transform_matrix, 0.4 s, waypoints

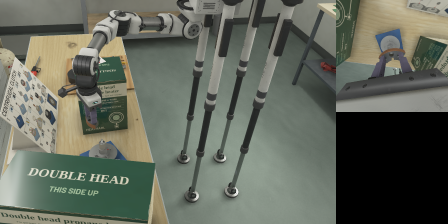R 681 473 260, 0 -1 -100, 48 -88 1, 36. Base. Camera 556 1378 1035, -14 -76 -64, -99 13 6
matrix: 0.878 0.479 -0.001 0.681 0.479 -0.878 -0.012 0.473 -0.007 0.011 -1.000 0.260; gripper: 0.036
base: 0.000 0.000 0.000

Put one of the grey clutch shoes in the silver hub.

matrix: 0.870 0.493 0.006 0.686 0.493 -0.870 -0.010 0.492 0.000 0.012 -1.000 0.146; gripper: 0.025
